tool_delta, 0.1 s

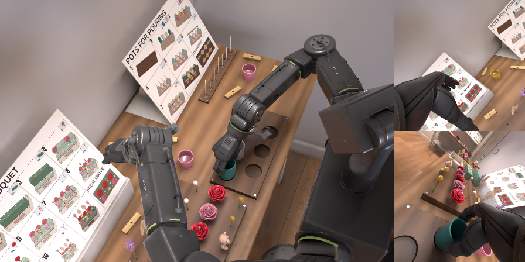R 48 1123 692, -2 100 2, -69 0 -72, 45, tips 13 9 105, 20 66 105, 5 67 106, -9 36 47, -19 36 42. L -191 861 538, 0 100 0, 83 0 -56, 81, tips 13 10 103, 18 -89 104, 3 -90 105, -11 -90 102, -24 -88 86. Base. Camera 1993, -3 81 59, 100 4 0

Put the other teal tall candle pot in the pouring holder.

R500500506500500500485t501514499i499493499m500493499r500499501l500500500 L500500500
